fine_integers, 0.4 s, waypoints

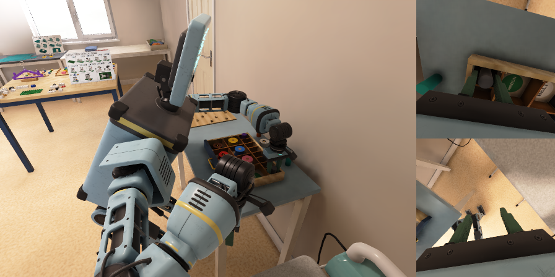R 359 -337 181, 0 0 -100, -18 -98 0, 63. L 572 83 41, 0 0 -100, -93 -36 0, 35. Base. Camera 329 -705 720, -6 84 -54, 100 6 -2
35933,-33739,18128,31258,-2802,23,6284,57197,8292,4059,-25894,17734,40,3545,0,0,0

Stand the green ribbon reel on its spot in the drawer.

35928,-33739,18131,31259,-2802,25,6284,57513,9309,9225,-26607,16679,-27,7045,-17,7,1
